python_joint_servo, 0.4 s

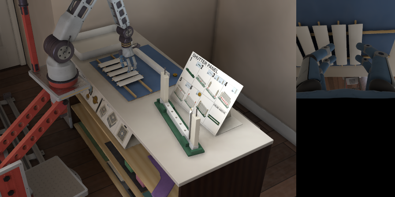R joints 1 35 128 -2 13 98, 672 -12 96, 6 -1 -100, -13 -99 0, 53, tips 19 -35 147, 18 34 146, -18 35 147, -18 -35 147. Torso joints 494. Base. Camera -585 -1760 1404, 51 63 -58, 78 -63 0
arm.servo_j([0.024, 0.617, 2.241, -0.035, 0.229, 1.713])
arm.gripper.move(0.053)
arm.move_thumb(0.019, -0.035, 0.147)
arm.move_index(0.018, 0.034, 0.146)
arm.move_middle(-0.018, 0.035, 0.147)
arm.move_ring(-0.018, -0.035, 0.147)
torso.move(0.494)
base.move(0.000, 0.000, 0.000)

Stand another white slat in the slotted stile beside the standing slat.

arm.servo_j([-0.019, 0.703, 2.178, -0.024, 0.266, 1.718])
arm.gripper.move(0.054)
arm.move_index(0.018, 0.035, 0.146)
